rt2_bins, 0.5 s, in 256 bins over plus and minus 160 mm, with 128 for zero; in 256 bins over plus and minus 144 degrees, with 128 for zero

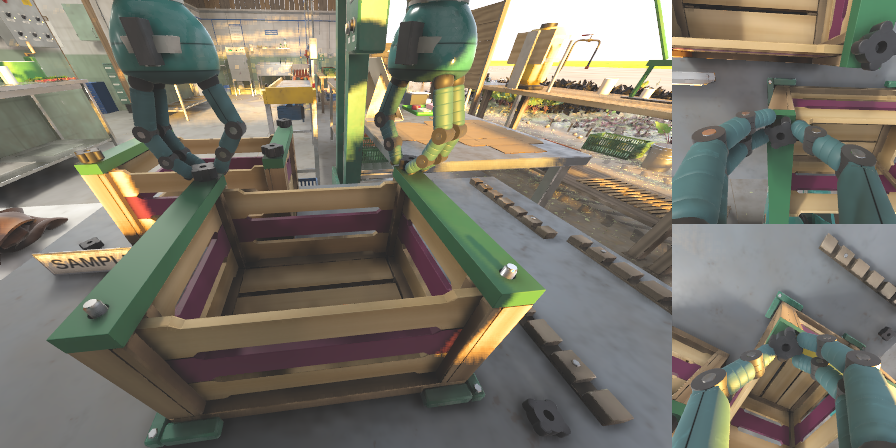R 500 -26 191, 0 1 -100, -63 -77 0, 18, tips 0 -17 145, 12 20 146, -12 15 146. L 435 226 191, 0 0 -100, 26 -97 0, 17, tips 0 16 145, 12 -16 146, -12 -21 146. Base. Head 10 36. Camera 193 15 296, 79 14 -59, 18 -98 0

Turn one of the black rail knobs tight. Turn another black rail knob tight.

0 133 128 128 128 128 74 217 128 127 129 128 129 129 128 129 128 125 124 127 128 128 73 217 128 130 128 128 127 128 128 127 129 128 128 128 128 128
